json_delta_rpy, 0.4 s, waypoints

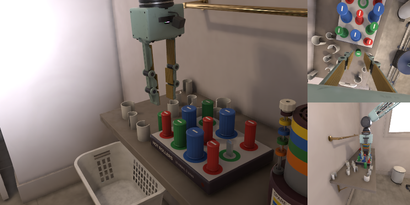R 1017 -115 136, 0 -2 -100, -100 -10 0, 46. Camera 635 -748 439, 44 80 -41, 86 -51 -7

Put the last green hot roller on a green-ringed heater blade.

{"arm": {"position": {"x": 0.7, "y": 7.4, "z": -63.0}, "rotation": {"roll": 1.2, "pitch": -0.1, "yaw": -0.3}}}
